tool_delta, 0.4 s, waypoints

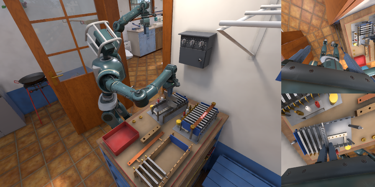R 168 595 812, 0 100 -1, -82 -1 -57, 8. L 29 235 1233, 0 100 0, 14 0 -99, 110. Base. Camera 1683, -5 57 82, 100 9 0

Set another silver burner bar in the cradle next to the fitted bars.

R500501539501499502492 L500500500 B500500500
